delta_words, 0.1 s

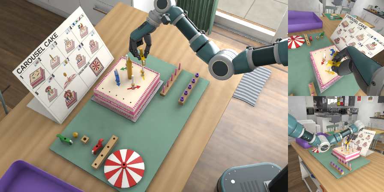R -11 938 844, 6 93 -37, -99 0 -17, 9, tips 15 34 124, 24 57 126, 7 59 125, -10 42 56, -22 42 51. Base. Camera 1143, 0 82 57, 100 0 0

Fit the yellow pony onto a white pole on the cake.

R right 1 down 4 tipaway 0 close 9t502515495i498491497m500494497r500500500l501499501 B500500500
